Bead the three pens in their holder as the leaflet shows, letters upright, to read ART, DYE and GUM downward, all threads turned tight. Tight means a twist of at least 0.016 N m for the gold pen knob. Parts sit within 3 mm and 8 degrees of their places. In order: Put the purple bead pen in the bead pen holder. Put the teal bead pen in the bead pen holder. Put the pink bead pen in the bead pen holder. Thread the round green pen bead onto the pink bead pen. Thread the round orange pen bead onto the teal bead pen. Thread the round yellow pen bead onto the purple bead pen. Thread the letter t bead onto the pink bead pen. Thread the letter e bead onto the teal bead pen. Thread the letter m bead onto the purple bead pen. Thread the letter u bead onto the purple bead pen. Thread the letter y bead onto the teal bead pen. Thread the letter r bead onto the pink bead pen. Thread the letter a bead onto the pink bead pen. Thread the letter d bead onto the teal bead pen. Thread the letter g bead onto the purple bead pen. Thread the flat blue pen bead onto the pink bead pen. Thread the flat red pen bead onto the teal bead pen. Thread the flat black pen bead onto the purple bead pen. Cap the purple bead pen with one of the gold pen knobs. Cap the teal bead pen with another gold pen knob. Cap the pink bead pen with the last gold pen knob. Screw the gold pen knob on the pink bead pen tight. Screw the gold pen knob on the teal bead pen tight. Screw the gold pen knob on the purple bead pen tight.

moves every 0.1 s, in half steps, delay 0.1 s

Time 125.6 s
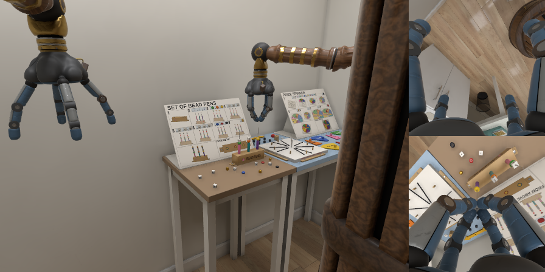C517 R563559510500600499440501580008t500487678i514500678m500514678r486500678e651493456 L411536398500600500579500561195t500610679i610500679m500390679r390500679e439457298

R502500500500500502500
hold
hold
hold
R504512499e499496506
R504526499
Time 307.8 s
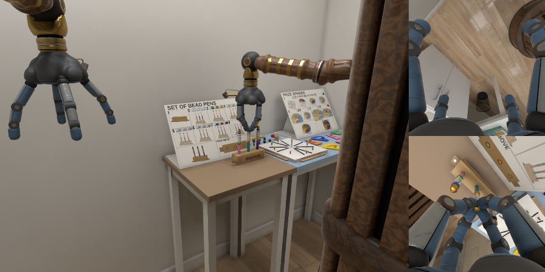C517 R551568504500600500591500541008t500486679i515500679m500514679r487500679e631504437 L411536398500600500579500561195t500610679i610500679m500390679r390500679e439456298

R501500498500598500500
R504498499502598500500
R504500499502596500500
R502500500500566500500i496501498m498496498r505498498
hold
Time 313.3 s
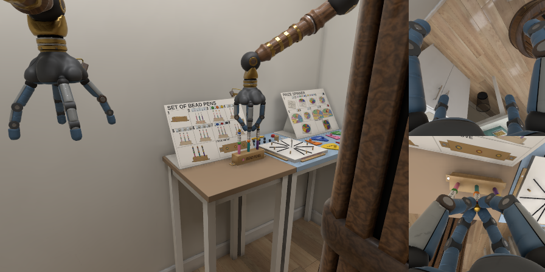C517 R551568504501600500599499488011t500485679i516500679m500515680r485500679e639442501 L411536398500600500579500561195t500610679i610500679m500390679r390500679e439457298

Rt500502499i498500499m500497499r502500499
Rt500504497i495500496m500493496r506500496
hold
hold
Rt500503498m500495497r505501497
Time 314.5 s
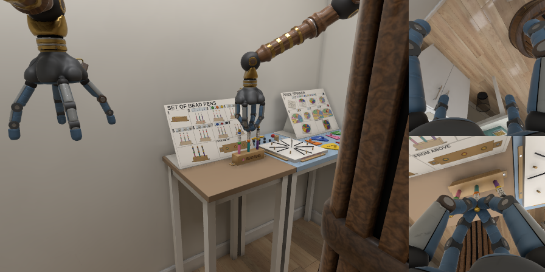C517 R551568504501600499580499440008t500486679i515501678m500514679r486500679e642447498 L411536398500600500579500561195t500610679i610500679m500390679r390500679e439456298

R501500498500604500500
R502500500500604500500
R502500500502604500500i496499498
R501500498502602500500
R503500497502602500500e506546468
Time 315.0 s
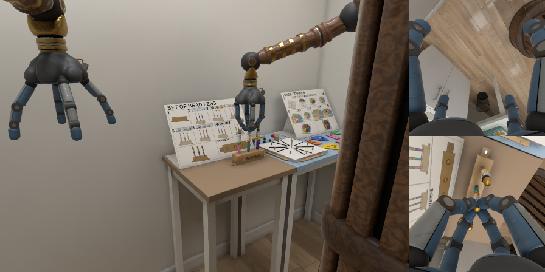C517 R551568504500600499493499400008t500486679i515500678m500514679r486500679e647460490 L411536398500600500579500561195t500610679i610500679m500390679r390500679e439456298

R504500499500604500500
R502498500500606500500
R501498498502608500500
R501500498502610500500e494552452
R501500498502610500500
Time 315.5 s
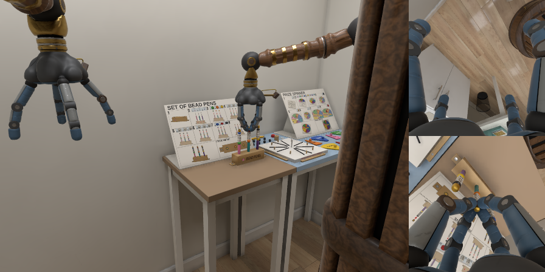C517 R551568504500600499412499453008t500486679i515500678m500514679r486500679e650475478 L411536398500600500579500561195t500610679i610500679m500390679r390500679e439457298

R504500499500608500500
R504500499500608500500e483550449
R502500500502608500500
R501500498502608500500
R501500498500608500500e472540445
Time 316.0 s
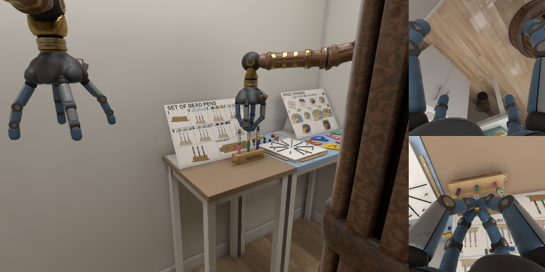C517 R551568504499600500415500553008t500486679i515500678m500514679r486500679e647489463 L411536398500600500579500561195t500610679i610500679m500390679r390500679e439457298

R501500498501608498500
R502500500501608498500
R501500498502608500500e467532450
R503500497502608500500
R502498500502608500500e468520461
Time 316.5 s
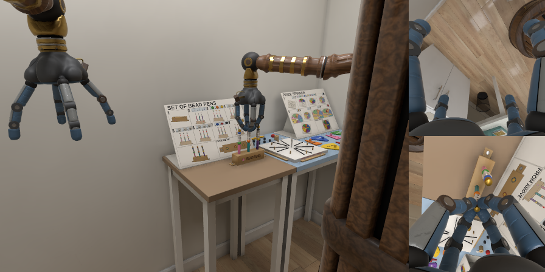C517 R550568504500600500503500600008t500486679i515500678m500514679r486500679e639500448 L411536398500600500579500561195t500610679i610500679m500390679r390500679e439457298

R501498498502606500500
R502500500502604500500e472512472
R501500498502604500500
R501500498502602500500
R502500500502600500500i496501498m499495498r506499497e482506486
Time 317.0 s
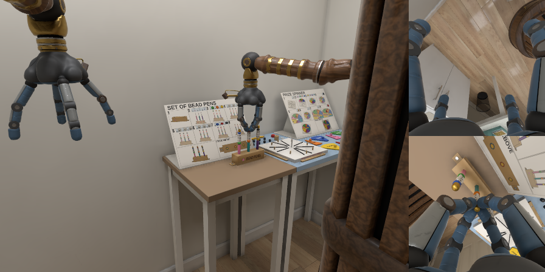C517 R551568504500600500587500550009t500486679i515499679m501514679r486500679e631504437 L411536398500600500579500561195t500610679i610500679m500390679r390500679e439456298

R502500500502600500500
R502500500500598500500i496503498r506497497
R501498498500596500500
R504498499502564500500
R504498499502524500500i496504498m496495497r505496497
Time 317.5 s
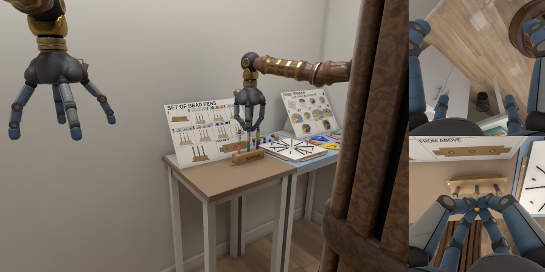C517 R550568504500600499591499459008t500486679i515498679m503514679r487502679e626506433 L411536398500600500579500561195t500610679i610500679m500390679r390500679e439457298

hold
R502500500
Ri497503499m496496498r504496498
Rt500501499i499500499m498498499r502498499
Rt500499500i500499500m501500500r499500500
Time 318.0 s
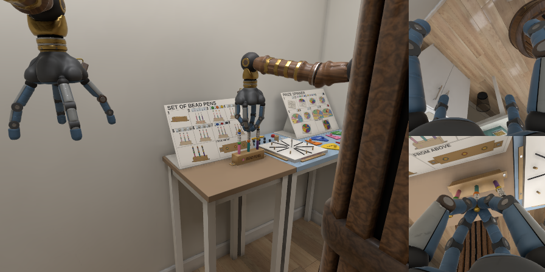C517 R551568504501600500586499450008t500486679i515500679m502514679r487502679e625506432 L411536398500600500579500561195t500610679i610500679m500390679r390500679e439457298

Rt500499500i501499500m500501500
Rt500498500i502500500m500502500r498500500
Rt500498500i503500500m499503500r498499500
Rt500495500i505500500m499506500r495499500
Rm498506500r494499500
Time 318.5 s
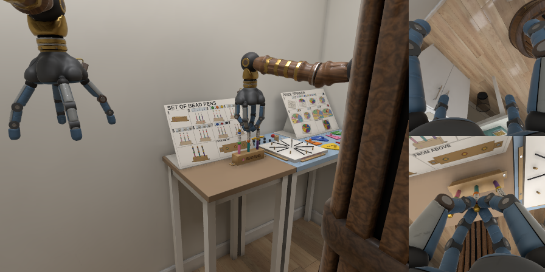C517 R551569504501600500586499450013t500483679i517499679m503516679r484502679e625506432 L411536398500600500579500561195t500610679i610500679m500390679r390500679e439457298

Rr495499500
Rm498502500r497499500
Ri501501500r499499500
Rr500499500
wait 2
R502494500500458500500e510494514
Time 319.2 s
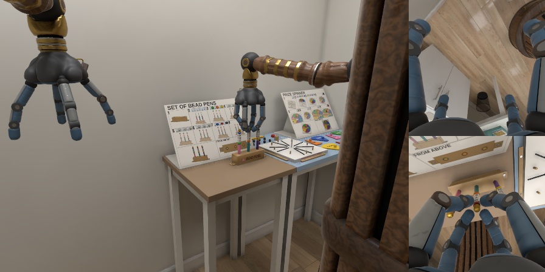C517 R551569504501600500586499450022t500479679i521500679m500521679r479500679e625506432 L411536398500600500579500561195t500610679i610500679m500390679r390500679e439457298

R502490500500416500500
R504486501500402500500e518492522
R504482499500402500500e518492524
R504478499498400500500e519490528
R504478499498398500500e520488532
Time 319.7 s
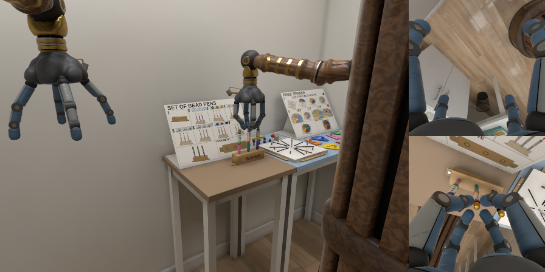C517 R550566504501600501599499516022t500479679i521500679m500521679r479500679e629505436 L411536398500600500579500561195t500610679i610500679m500390679r390500679e439456298

R504480499498398500500e523486535
R502482500498396500500e527482541
R502486500498392500500e529478544
R506494501498392500500e532476548
R509498502498392500500
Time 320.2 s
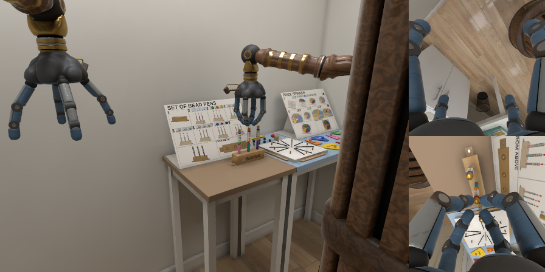C517 R550561504500600501539499592022t500479679i521500679m500521679r479500679e636501444 L411536398500600500579500561195t500610679i610500679m500390679r390500679e439456298

R514498507498392500500e538468554
R518496508498392500500e543460559
R523496511498392500500e543456559
R524496513498392500500e541452560
R526496512498392500500e540448560
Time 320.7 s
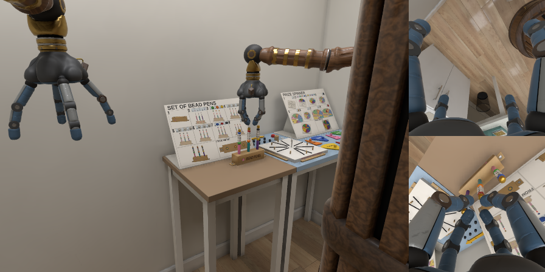C517 R554561506500600501440500580022t500479679i521500679m500521679r479500679e647492458 L411536398500600500579500561195t500610679i610500679m500390679r390500679e439457298

R526496512498392500500e535444559
R524498513498394500500e530442556
R523498511498396500500e526442553
R521496509498396500500e521442551
R516496508498396500500e514442548
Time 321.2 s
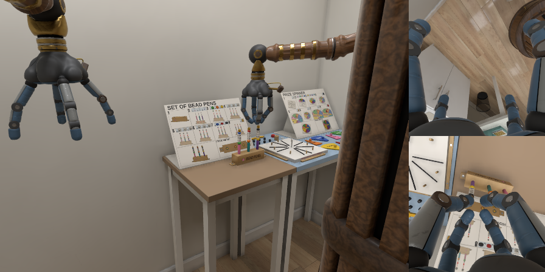C517 R560561509500600500400500490022t500479679i521500679m500521679r479500679e657477474 L411536398500600500579500561195t500610679i610500679m500390679r390500679e439456298

R512496505498396500500e508442548
R509498502498398500500e503444545
R506500501499398502500
R504504499500396502500
R502508500500396500500
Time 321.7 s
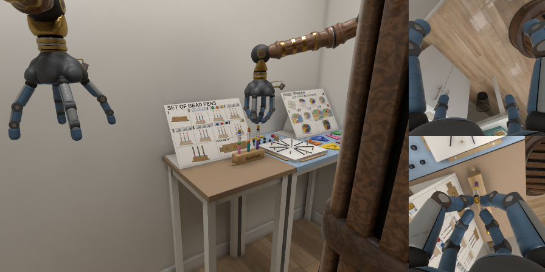C517 R562561511500600500454500411022t500479679i521500679m500521679r479500679e660462486 L411536398500600500579500561195t500610679i610500679m500390679r390500679e439457298

R502512500500398500500
R502516500498398500500
R504518499498398500500e476460529
R504518499500400502500e476460527
R504514499500402502500
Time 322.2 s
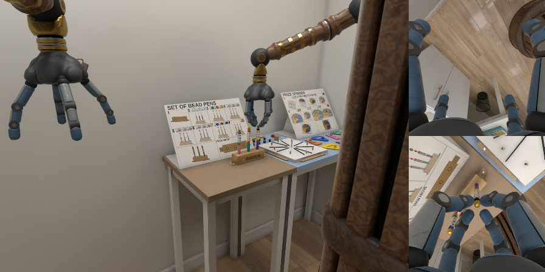C517 R562565511501600500549499413022t500479679i521500679m500521679r479500679e655450494 L411536398500600500579500561195t500610679i610500679m500390679r390500679e439457298

R504510499500402500500
R502506500500410500500t500504500i497500500m500497500r503500500
R502502500498448500500t500505500i495500500m500495500r505500500
R501500498498484500500t500505500m500495500r505500500
Rt500505500i495500500m500495500r505500500
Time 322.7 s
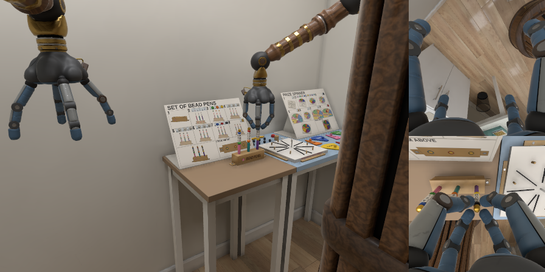C517 R562568511501600500597499474018t500482679i520500679m500519679r481500679e650442499 L411536398500600500579500561195t500610679i610500679m500390679r390500679e439456298

R504498499t500505500i495500500m500494500r505500500
R504498499t500505500i495500500m500494500r505500500
Rt500501499i494500499m500499499r506500499
Rt500503498i496500498m500495497r504500498
Rt500505497i495500497m500493496r506500496
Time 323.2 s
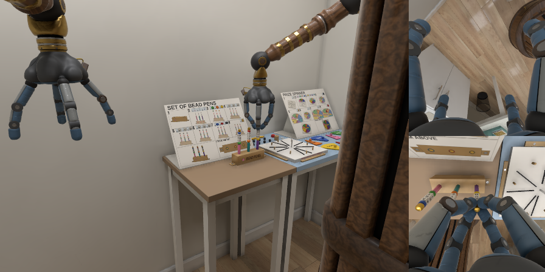C517 R562568511501600500597499475009t500486680i514500680m500515681r486500680e650442499 L411536398500600500579500561195t500610679i610500679m500390679r390500679e439456298

Rr505500496
Rt500504498
hold
hold
R503498497500532502500
R503498497500566502500
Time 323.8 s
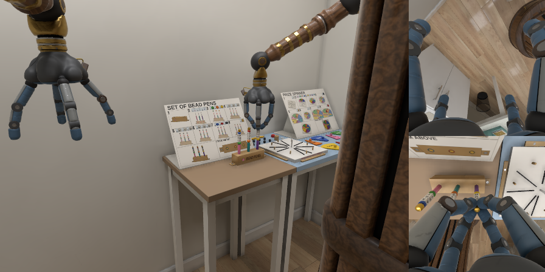C517 R562568511501600500597499475008t500487679i514500679m500514680r486500679e650442499 L411536398500600500579500561195t500610679i610500679m500390679r390500679e439456298

R502500500500576500500
R502500500500578500500
R501500498502578500500e506530484
R501500498502578500500
R502498500500586500500
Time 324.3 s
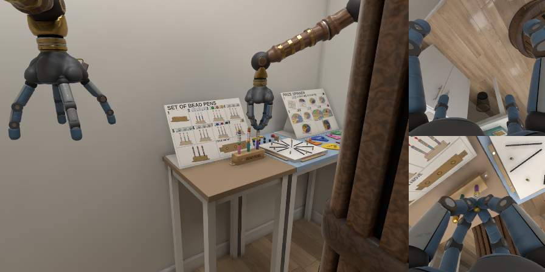C517 R562568511500600500558500419008t500487679i514500679m500514680r486500679e654450494 L411536398500600500579500561195t500610679i610500679m500390679r390500679e439457298

R503500497500598500500
R504500499500602500500
R502498500500602500500
R502498500502604500500e502548465
R501500498502606500500
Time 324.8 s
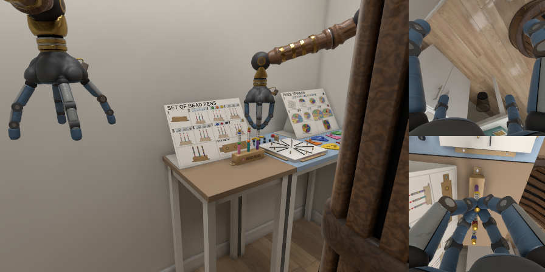C517 R563568511500600499471499404008t500487679i514500679m500514680r486500679e658463486 L411536398500600500579500561195t500610679i610500679m500390679r390500679e439457298

R501500498500608500500i495501497m499494497r504499498
R501500498500608500500
R502500500502608500500e489550455
R502500500502608500500
R501500498500606500500
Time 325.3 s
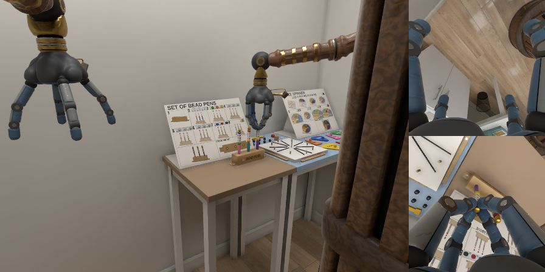C517 R562568511500600499403499476008t500487679i514500679m500514680r486500679e658478473 L411536398500600500579500561195t500610679i610500679m500390679r390500679e439456298

R503500497500606500500
R504500499501608498500e473546449
R501498498501608498500
R501498498502608500500
R502500500502608500500e465538449
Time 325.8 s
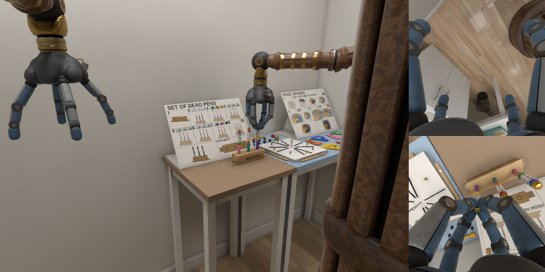C517 R563568511500600499430500571008t500487679i514500679m500514680r486500679e652492457 L411536398500600500579500561195t500610679i610500679m500390679r390500679e439456298

R502500500502606500500
R501500498502606500500e460530456
R501500498502608500500
R502498500502608500500
R501498498500606500500e466514471
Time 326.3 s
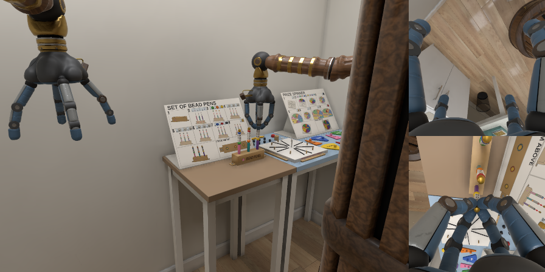C517 R563568511500600500525500597008t500487679i514500679m500514680r486500679e642502443 L411536398500600500579500561195t500610679i610500679m500390679r390500679e439457298

R501500498502602500500
R502500500502602500500
R501498498502602500500e476508485
R502498500500600500500
R504498499500600500500
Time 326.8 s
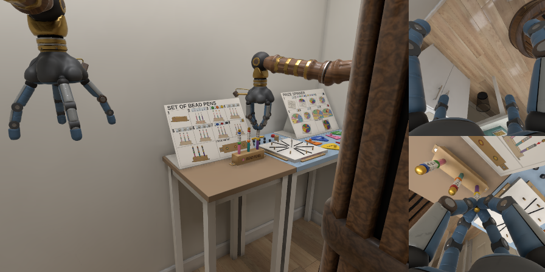C517 R562568511500600500595500531008t500487679i514500679m500514680r486500679e634505435 L411536398500600500579500561195t500610679i610500679m500390679r390500679e439457298

R501500498502598500500
R501498498502598500500i496499498e486502495
R501498498500586500500
R504500499500548500500
R502500500
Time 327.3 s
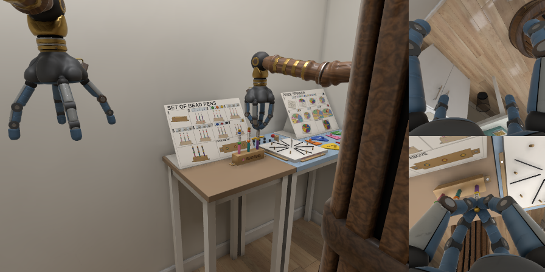C517 R562568511500600500583500444008t500487679i514500679m500514680r486500679e630506432 L411536398500600500579500561195t500610679i610500679m500390679r390500679e439457298

hold
hold
hold
Rt500503499i497500499m500496498r503500499
Rt500501500i499500500m500499500r501500500
Rt500499500i501500500m500501500r499500500
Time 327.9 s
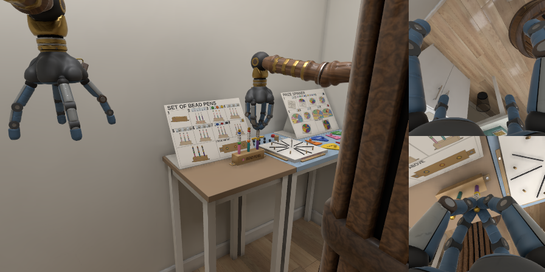C517 R562568511500600500579500439008t500486679i514500679m500514680r486500679e630506432 L411536398500600500579500561195t500610679i610500679m500390679r390500679e439457298

Rt500498500i501500500m500502500r499500500
Rt500498499i502500499m500502499r498500499
Rt500497499i503500499m500503499r497500499
Rt500495500i505500500m500505500r495500500
Rt500496500i504500500m500504500r496500500
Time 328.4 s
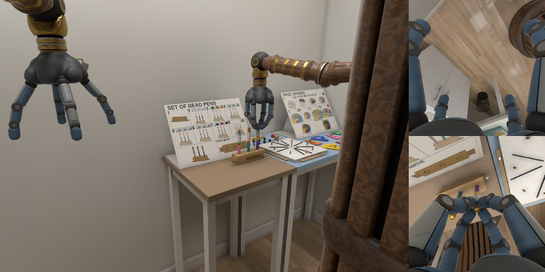C517 R562568511500600500579500439014t500483679i517500678m500517679r483500679e630506432 L411536398500600500579500561195t500610679i610500679m500390679r390500679e439457298

Rm500502500r498500500
hold
R503498497500488500500
R503498497500450500500
R504500499500416500500
